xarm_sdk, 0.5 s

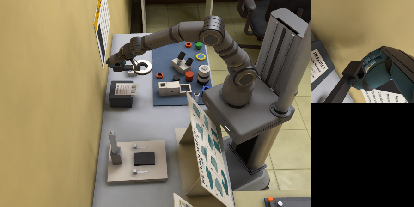R 486 -359 218, -18 -43 -88, 92 -40 0, 34, tips 13 15 105, 17 62 105, 4 62 105. Base. Camera 792 702 1225, -27 -59 -76, -89 45 -3
arm.set_servo_cartesian([485.9, -359.4, 217.5, 179.8, 27.9, 66.4])
arm.set_gripper_position(355)
arm.move_thumb(13.4, 15.2, 104.6)
arm.move_index(16.5, 61.5, 105.1)
arm.move_middle(3.6, 61.6, 104.9)
base.move(0.0, 0.0, 0.0)

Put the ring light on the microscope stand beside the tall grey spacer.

arm.set_servo_cartesian([547.3, -237.5, 249.3, 180.3, 27.8, 67.1])
arm.set_gripper_position(200)
arm.move_thumb(14.4, 50.2, 91.6)
arm.move_index(16.6, 38.9, 98.1)
arm.move_middle(4.1, 49.4, 100.9)
base.move(-0.1, 0.0, 0.0)
